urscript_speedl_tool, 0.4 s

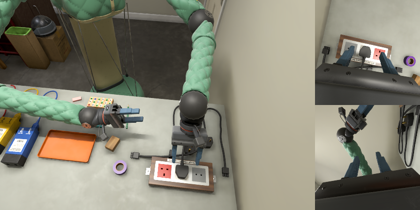R -62 630 407, 98 -21 -7, 21 98 -1, 46. L 111 651 239, -4 86 -50, -99 1 10, 70. Camera 802, 2 81 59, 100 -2 0

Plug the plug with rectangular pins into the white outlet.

halt
